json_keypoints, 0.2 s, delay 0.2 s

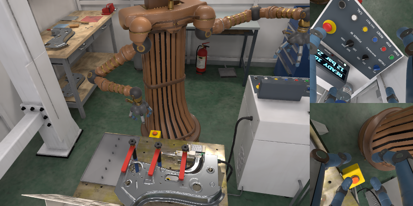R 233 -344 121, -20 13 -97, 16 98 10, 70, tips 0 -45 179, 45 0 179, 0 45 179, -45 0 179. L 505 699 490, 0 0 -100, -83 55 0, 195, tips 0 110 179, 110 0 179, 0 -110 179, -110 0 179. Base. Camera 1447 -676 1233, -74 27 -62, 38 92 -5
{"right": {"points": [257.3, -359.1, 237.3, 225.5, -388.0, 116.4, 240.1, -299.2, 125.2], "thumb": [0.0, -44.7, 178.7], "index": [44.9, 0.3, 178.9], "middle": [0.1, 45.3, 179.0], "ring": [-45.2, 0.1, 178.6]}, "left": {"points": [504.7, 699.7, 609.7, 415.0, 758.7, 489.4, 594.5, 639.7, 490.0], "thumb": [0.0, 110.3, 178.8], "index": [109.8, -0.5, 179.1], "middle": [0.1, -109.9, 179.2], "ring": [-110.0, -0.2, 179.2]}, "base": [0.0, 0.0, 0.000]}

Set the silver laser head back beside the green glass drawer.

{"done": true}
